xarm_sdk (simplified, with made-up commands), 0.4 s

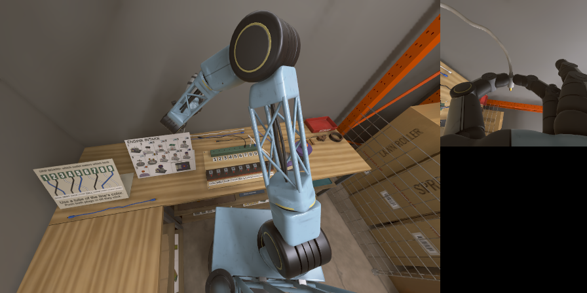R 740 351 522, 94 -32 -10, 10 -3 99, 5, tips 0 -20 159, 30 92 177, 0 8 162, -30 92 177. Base. Head 3 53. Camera 14 208 1004, 60 3 -80, 5 -100 0
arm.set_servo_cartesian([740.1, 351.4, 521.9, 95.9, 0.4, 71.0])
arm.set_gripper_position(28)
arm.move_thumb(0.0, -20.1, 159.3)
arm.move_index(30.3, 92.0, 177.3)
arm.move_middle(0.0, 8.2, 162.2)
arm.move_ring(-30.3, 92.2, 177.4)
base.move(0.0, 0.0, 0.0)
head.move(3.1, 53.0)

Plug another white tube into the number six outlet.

arm.set_servo_cartesian([732.5, 360.8, 519.8, 96.0, 0.2, 71.0])
arm.set_gripper_position(0)
arm.move_thumb(0.0, -10.1, 153.4)
arm.move_index(30.3, 93.2, 176.6)
arm.move_middle(0.0, -6.8, 153.0)
arm.move_ring(-30.3, 92.7, 177.2)
